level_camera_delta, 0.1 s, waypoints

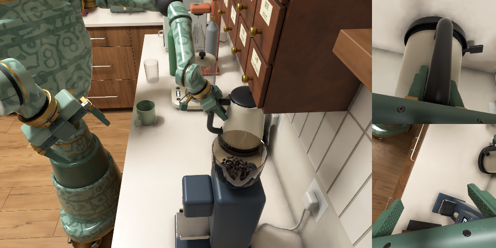R -232 431 420, 27 91 32, 69 -41 59, 110. L 130 619 727, 60 80 4, -5 -1 100, 24. Camera 759, 0 68 74, 100 1 0

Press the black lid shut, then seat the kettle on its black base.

R501500499501500500501 L500497500500500498476
